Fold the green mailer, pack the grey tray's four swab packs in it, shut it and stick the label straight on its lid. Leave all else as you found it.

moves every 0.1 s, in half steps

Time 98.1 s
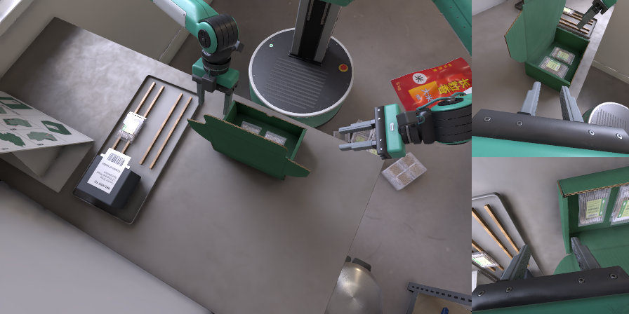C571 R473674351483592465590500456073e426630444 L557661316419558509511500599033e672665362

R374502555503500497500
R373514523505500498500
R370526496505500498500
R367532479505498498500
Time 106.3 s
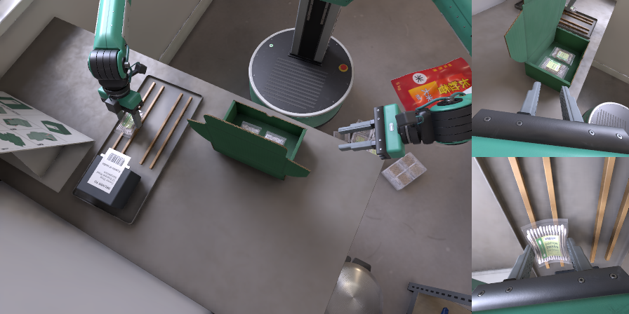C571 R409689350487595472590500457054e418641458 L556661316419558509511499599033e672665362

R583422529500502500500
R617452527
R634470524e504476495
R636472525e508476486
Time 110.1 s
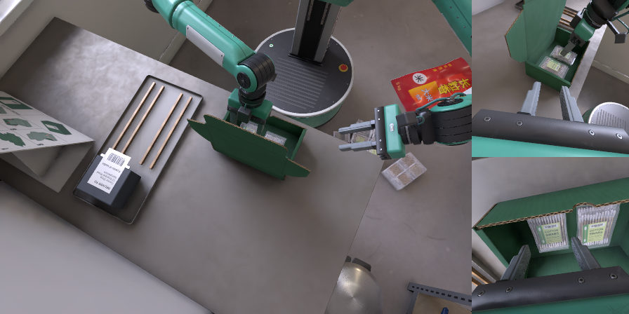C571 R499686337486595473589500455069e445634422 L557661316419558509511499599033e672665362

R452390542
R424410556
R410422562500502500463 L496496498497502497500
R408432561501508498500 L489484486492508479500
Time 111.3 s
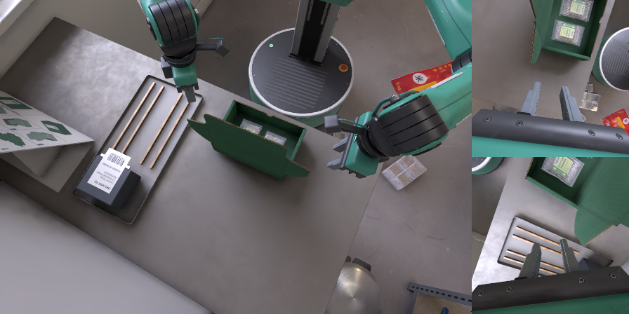C571 R465651348493599491521493402032e435618435 L548650301475596509539501592033e628632346

R470476475506584481500 L450496460489510471500e386428509
R478484461506574483500 L447516471493506486500
R487496448504558486500 L456530486
R505516445503532493500 L476526495
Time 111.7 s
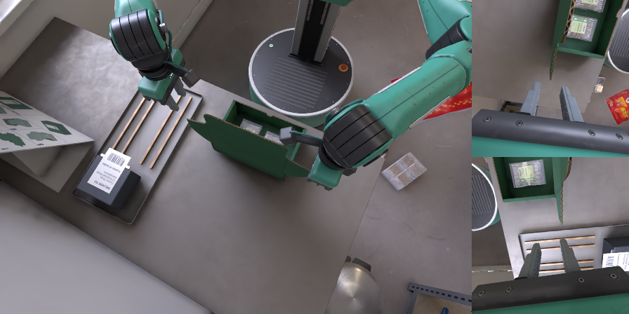C571 R459647340505600497463499407032e441618429 L538650295494600504545499589033e610624348

R519530454
R518524475 L500500504
R507508494
hold
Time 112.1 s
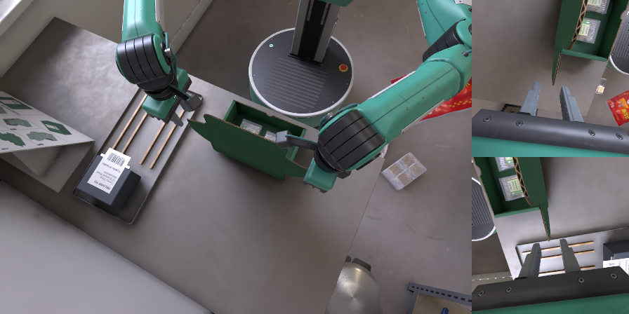C571 R461652332507600498455501411032e446620423 L536653294494600504545499589033e610624348

hold
R515516496499502502500 L490514508500498500500
R530532492500504500500 L479530517
R537540491500504500500 L475540521501498498500
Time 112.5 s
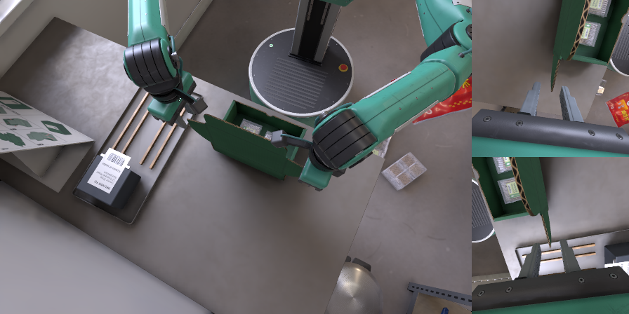C571 R463654332506600498454501411032e447621422 L534654295494600504545499589033e609626348

R532536493500504500468 L477536520501498498467
R521522497 L484520515
hold
hold
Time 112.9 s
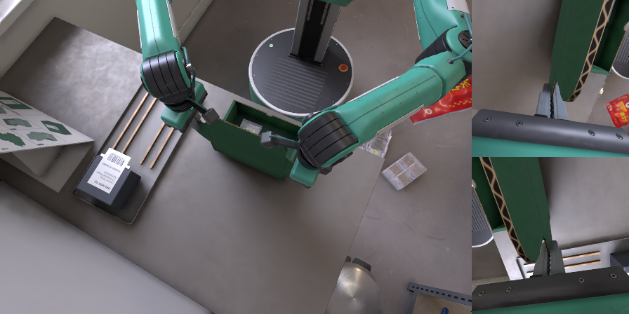C571 R468660330506600498452501412002e448624421 L530661298495600504544499590002e608629347

hold
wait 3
R503498503500504500500 L500498504500496500500
R507498510499524502500 L502498510499476502500
R513498515497548501500 L504498520497452501500
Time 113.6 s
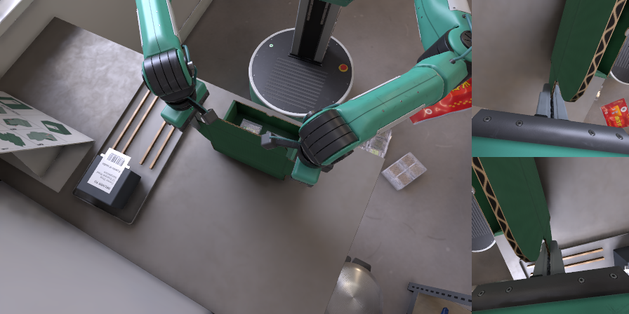C571 R469660330506600497446501416002e447624422 L531661298494600504538499593002e609629347

R520498520497572501500 L504498526497426501500
R524498520499590502500 L501498531497408501500
R528498515499602502500 L496498533500398500500
R532498512500608500500 L489498534500392500500
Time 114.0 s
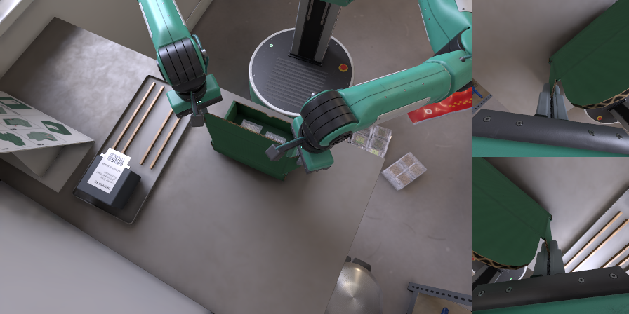C571 R474660334502600493405500470002e444623425 L531661305493600497468500595002e615629347

R534498507500608500500 L483498532500392500500
R533498504499604502500 L480498528500394500500
R531500503494590504500 L483500527496408505500
R527504508484574506500 L489504528487426509500
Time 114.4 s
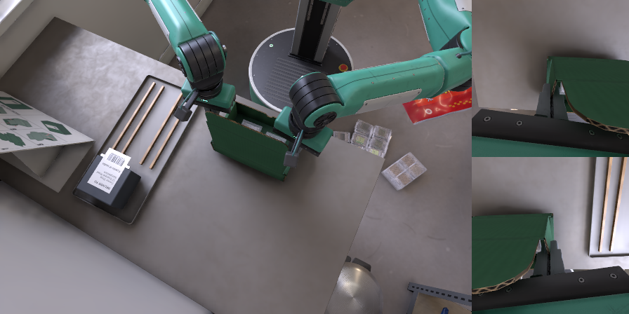C571 R479661334497600491405500533002e445621424 L528661309495600492417500556002e615629347

R523510517471548511500 L499510530475452517500
R519516526461526517500e464490536 L508516535464474521500
R517522534457510522500e462490540 L515522535459490523500
R515526535454504523500 L517526534457496522500
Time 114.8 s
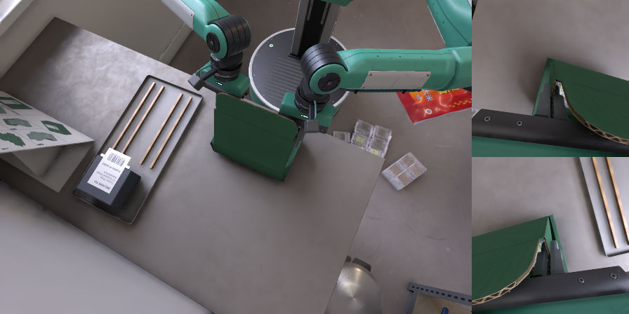C571 R484664339483593468415503553002e438618431 L528664316484593467407497536002e628632346

R513530530457502522500 L516530532457500522500
R510530526459500523500 L514528526458500520500
R505530522465496524500 L512528521462504516500
R502526519472492522500 L510524516465508508500
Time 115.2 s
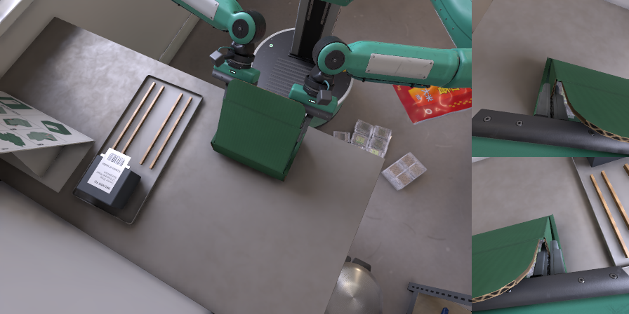C571 R487671344469573439413505549002e433620437 L532671321470573439408495539002e640638347

R500520515481488522500 L510518511471512502500
R499516513486488520500 L509514509477514498500
R498508508494492513500 L506506505486510498500
hold
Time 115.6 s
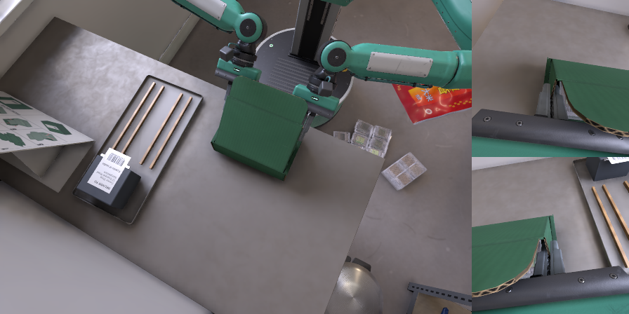C571 R487673346466564431410498543002e431622438 L533674322465564432412502547002e644641348

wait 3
L499496502
L500496500
hold
hold
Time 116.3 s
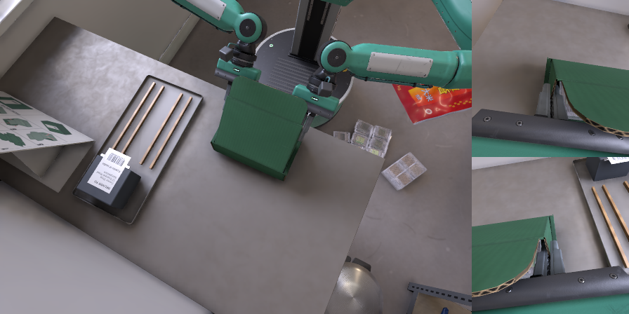C571 R486673346466565432410498543002e431622438 L533674322465564432412502547002e644641348

hold
R499498502500500500524
R498496504
R503486512502502501500
R511476525
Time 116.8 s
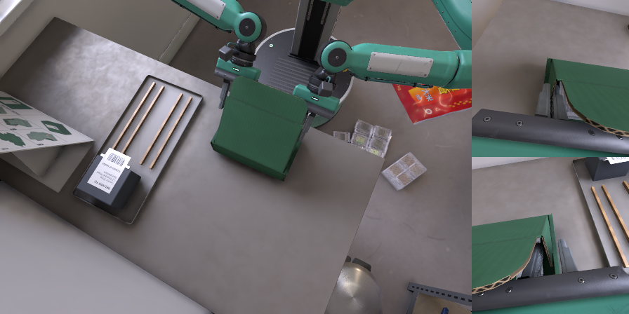C571 R486673347466565432410498543026e431621439 L533674322466564432412502547002e644641348

R518464537500500500500e500474509
R521458545
R519460540
R507468532501498498484 L499498502
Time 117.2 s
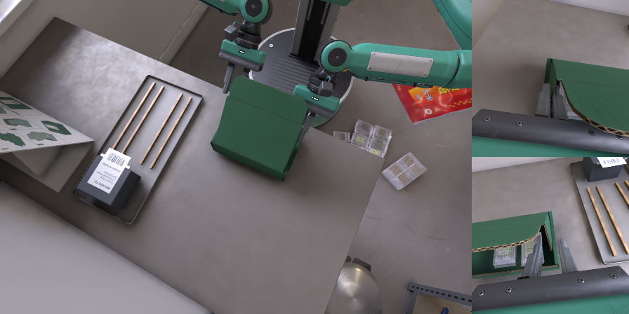C571 R490665355466565432410498543026e431616441 L533674322465564432412502547002e644641348

R464476525507486490500
R421482519515472482500
R422482497522452481500e439518604
R452480469526434486500
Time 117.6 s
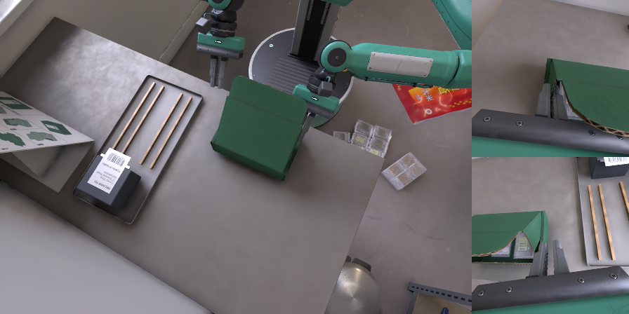C571 R479661358486574434403503525010e420618458 L533674322466564432412502547002e644641348

R474474451525426489500 L504506502494500504500
R481476450525426489540 L505512502488500508500
R501486450517430481540 L506518507480500511500e507522503
R524496447511432472540 L505520509474500513500e512530503
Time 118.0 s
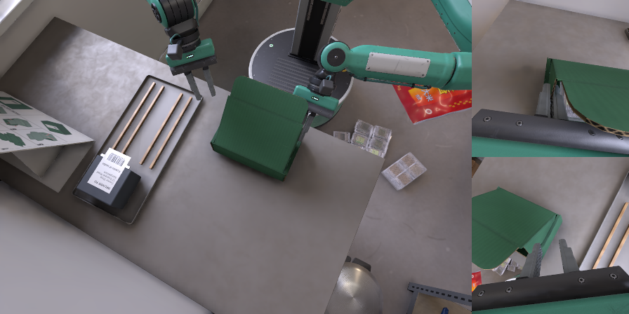C571 R475657347524583450404513475040e420621457 L533676323463557426411503546002e646643348

R540508446506434463540 L505524509474500513500e507532503
R547514445505436460540 L504522506477500512500e505530502
R553516443505440460500 L502512505485502509500
R558522445503448464500
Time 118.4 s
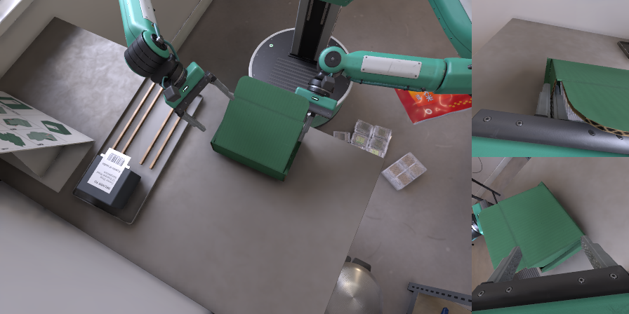C571 R483659335564573475432538437098e429635439 L534680324459541419411503546002e647649349

R572538443503462469500
R585556440506476472500
R592566439507484475500
R587564445505488478500
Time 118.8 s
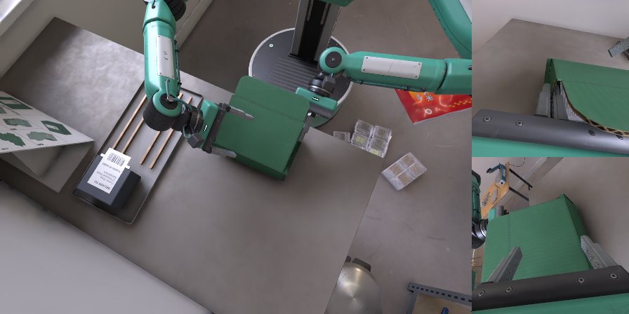C571 R499670322582557493457553427098e448647419 L534680324459541419411503546002e647649349

R564548474502492486500
R532528508
R506510520
R499502513500502500500 L496498505500500500524
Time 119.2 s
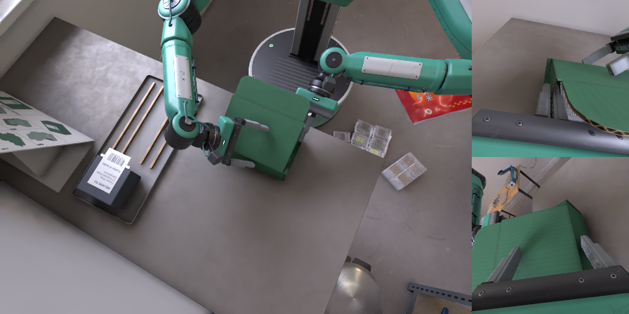C571 R508677320585552497463556426098e455653415 L534680324458542419412502547002e647649349

L497494501
L499494502500498500500
L505490513
L511484529
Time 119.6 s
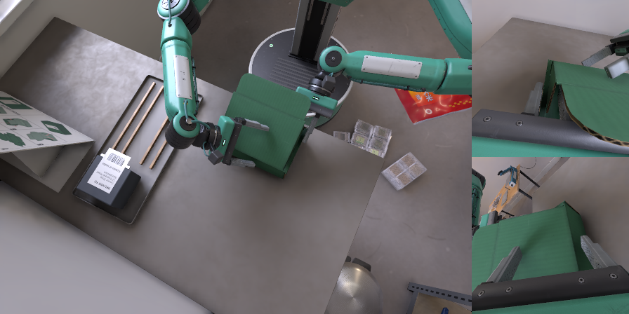C571 R508678320586552497463557426098e455653415 L534680325459542419411502546026e647649349

L519476544
L525472551
L524474548e513486501
L524478535503500497500
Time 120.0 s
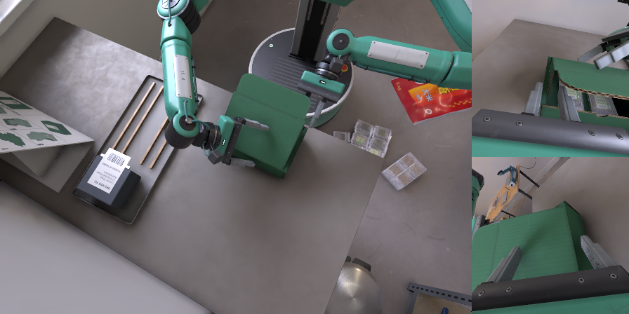C571 R508678320585552497463557426098e455653415 L539675334459542419411502546026e649647349

L546478506518502484500
L572474482535508467500
L567466493538522456500
L541462525533538451500
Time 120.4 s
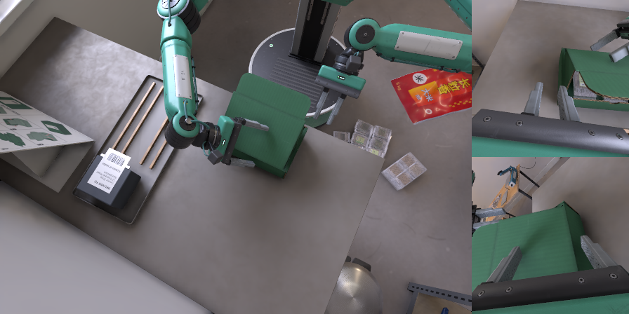C571 R508678320585552497463557426098e455653415 L551670333464564432416510553026e661637353

L523462546530548448500
L518462552532552444500
L515464553529552445500
L512464551529552447474e458450492
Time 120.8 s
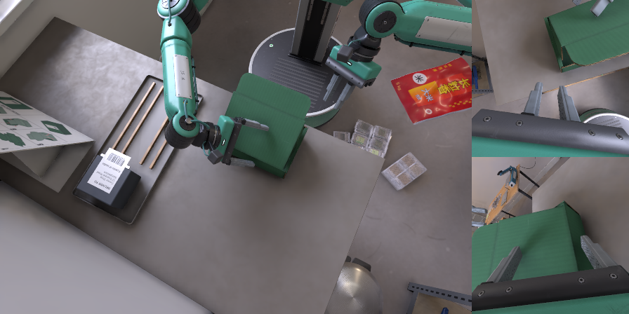C571 R508678320585552497463557426098e455653415 L555662343475588460448523582026e661625354

L487476549526562453500e437462484
L456486544525574461500e420478477
L432496539524582467500e401492472
L422500535524584471500e391498474
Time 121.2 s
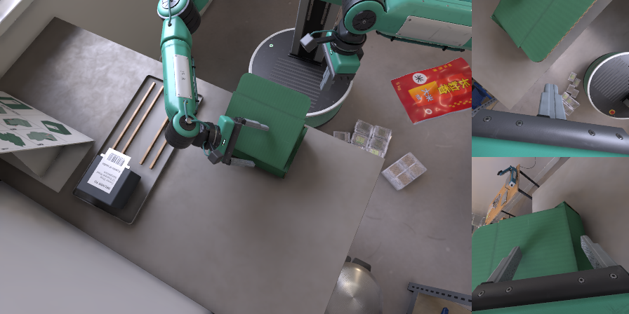C571 R508678320585552497463557426098e455653415 L550659351488598482493517598000e645619351

L417502532522576477500
L417502528516560483500
L422502522509536491500
L434502514
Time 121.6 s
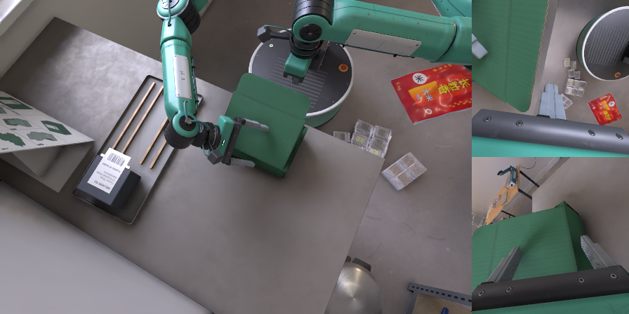C571 R508678320585552497463557426098e455653415 L531659358500600500545500590000e622619348

L462502507
L486500502
hold
hold
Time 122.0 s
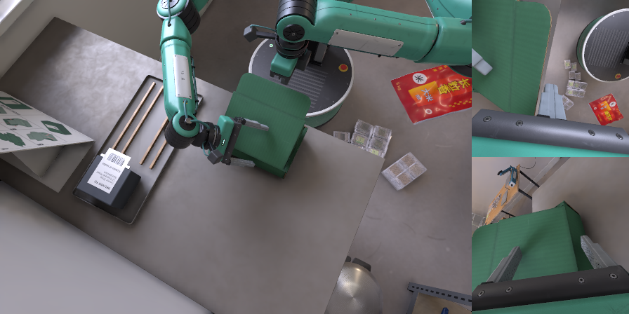C571 R508678320585552497463557426098e454653415 L526660358500600500545500589000e617619348

L499502493500502500500
L498508486500504500500
L496520485500504500500
L495530491
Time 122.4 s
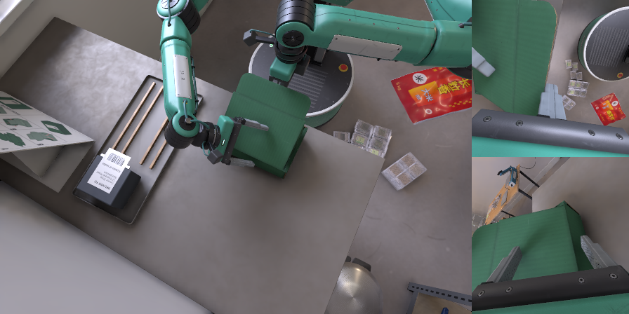C571 R508677320585552497463557426098e454653415 L525662356500600500547500588000e617621348

L499538497
L501544503
L502550501
L498552495500500500500
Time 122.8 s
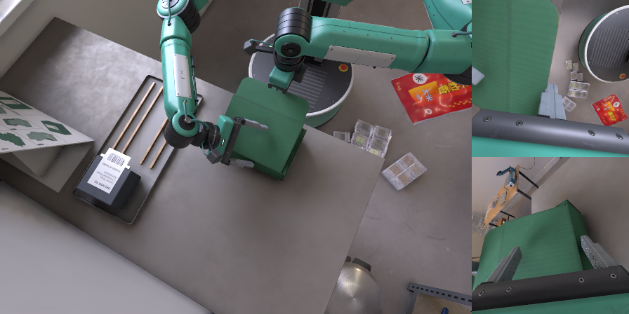C571 R508677320585552496462556426099e454653415 L525669356500600500547500588000e617625347

L493548486503500499500
L490544478506500496500
L486538472511500496500
L486528472511498494500
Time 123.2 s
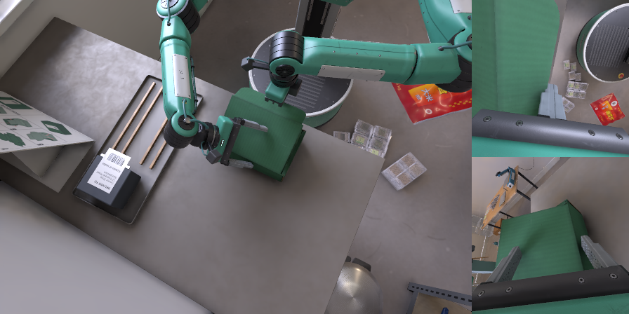C571 R507677319585552495462555426099e454653415 L524679354503600504548495588000e615631346

L486514472509498495500
L487502474503500499500
L488490477497500503500
L489478480494500504500
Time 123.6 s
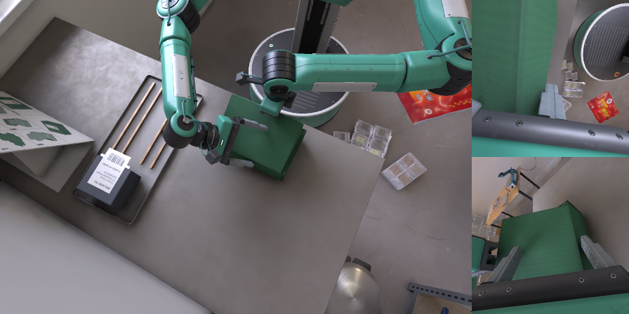C571 R507677320586551496463557427099e455652415 L521682349505599510547488587000e611633347

L492470483489500506500
L493468486482500510500e510472502
L494470489471498515500e523470502
L496476489460498521500
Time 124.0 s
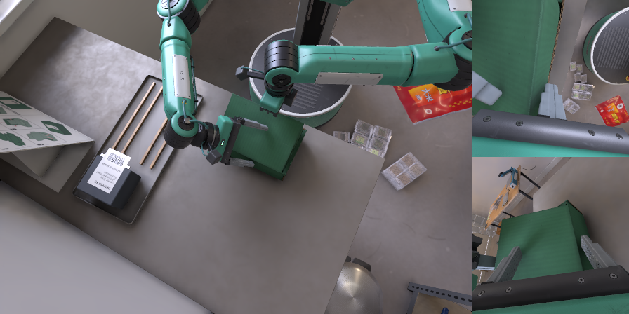C571 R508677320586551497463557427098e455653415 L520677346499600498547502588000e613628347

L496486489448500527500
L496492489440500530500
R504506506491502505500 L497508497448500527500
R505510509484504510500 L501520503465500519500
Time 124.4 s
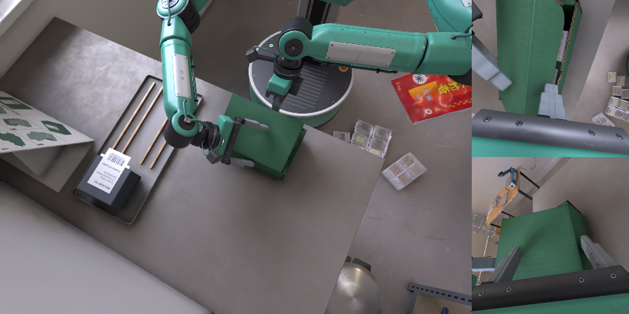C571 R508677320586551496463557427098e453653416 L519677344483592466544538581000e621625347

R502512510482502511500 L502526505482500511500
R503512508482500511500 L502524505
R504510506488500508500 L501516503
R502506505494500504500
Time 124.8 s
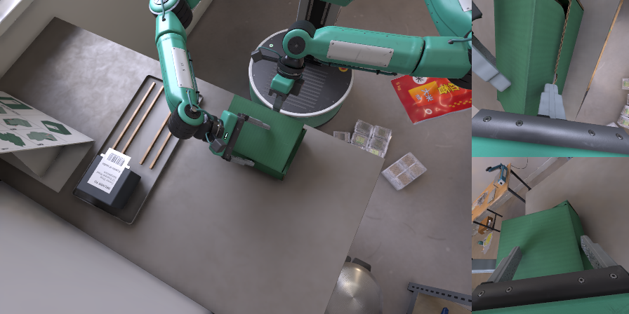C571 R509678321582556487457544421098e448653420 L519682345477587456541550576000e622628346

L500498500
hold
hold
R502504505497500503500 L520468509506504505500
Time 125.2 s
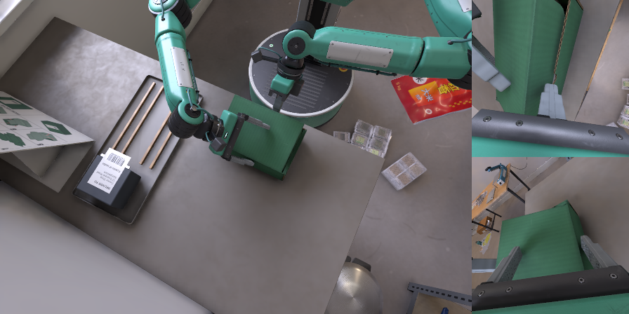C571 R508678321582556487457543421098e448654420 L520683346477587456541550576000e622628346

R501506507493500506497 L542440515517506510500
R503508508487500509500 L561432491531512519500
R506508507482500511500 L568444461543518526500
R504512506477500512500 L570448442548520531500
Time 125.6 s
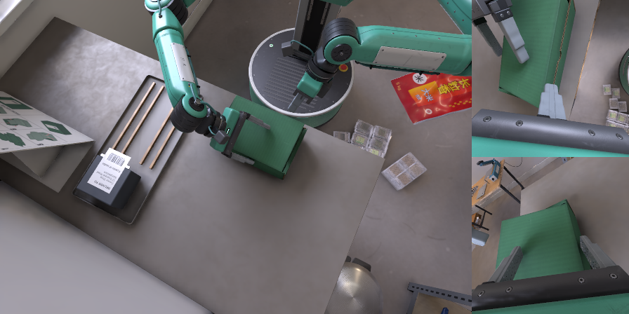C571 R509680322578559481455533417095e445654423 L532670341460590482543536583000e643630348

R503512503476500513500 L563452439548520531510
R499512506476500513500 L543462434547518532500
R500510504479500512497 L525476426546518534500
R498510504482500510497 L511486419546518534500
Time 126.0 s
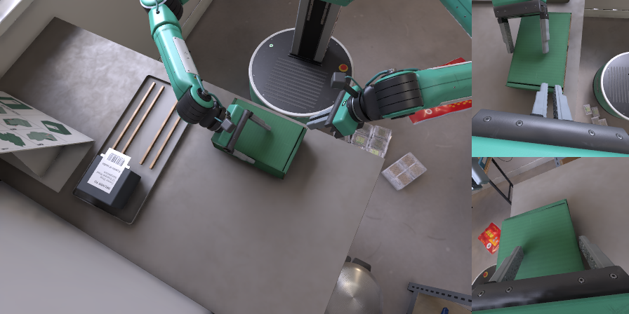C571 R509682322573562471453516413093e441654427 L541663326440578518549517586010e657640352

R501508503483500508500 L503492416543518535500
R500508504488500508500 L498492418543518535500
R498506504491500505500 L499492420543518535500
L500492432537514530500
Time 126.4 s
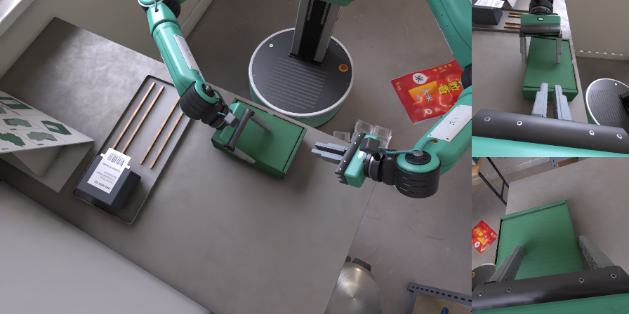C571 R509682323571562467452507413093e439655428 L541662309428551548557503582010e647650349

L499496449528510521500
L498496475515506511500
R501506503498500504500
hold
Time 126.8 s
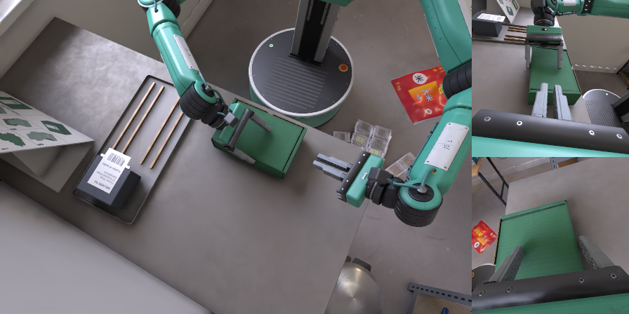C571 R509682322571562466452507413093e439655429 L541661304427540555560500580010e637653347

hold
R499506502
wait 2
L498498504
hold
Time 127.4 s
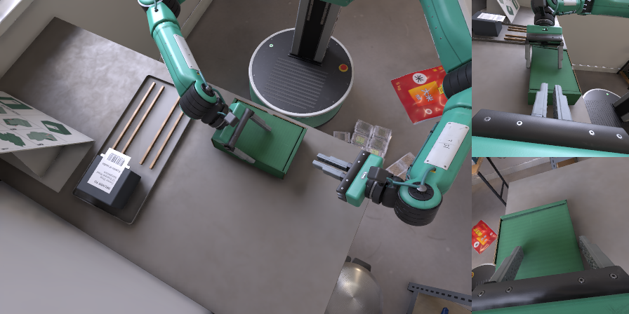C571 R509682323571562466452507413093e438655429 L541661304427541555560500580010e637653347

hold
L499500502
hold
R498502499499500502512
R497496497
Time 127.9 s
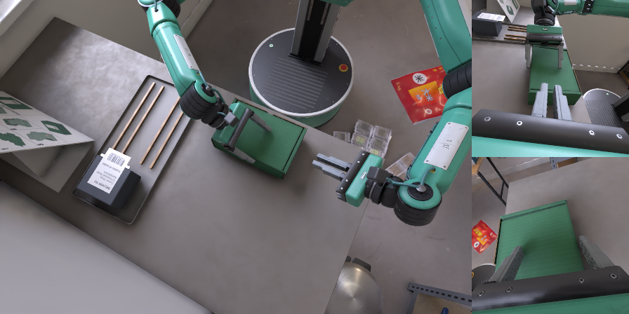C571 R509682322570563467452507413101e439655429 L541661304427541555560500580010e637653347

R496476494e507482490
R496450494
R475444497496504514460
R438460500493514539460
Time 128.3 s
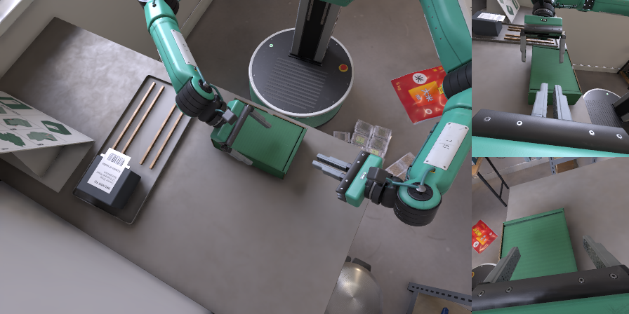C571 R507675321568565465451505413105e438648428 L541661304427541555560500580010e637653347

R408474504491522558460
R398476506490524566460
R399480504490522566464
R402480504491522564500
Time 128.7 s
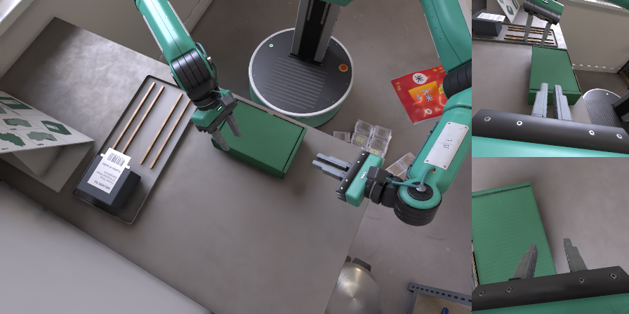C571 R490671322534582454442479421043e434630433 L541661304427541555560500580010e637653347

R399480504492524565500
R401478505492524565500
R401478505490524566500e521440497
R401480505490524566500
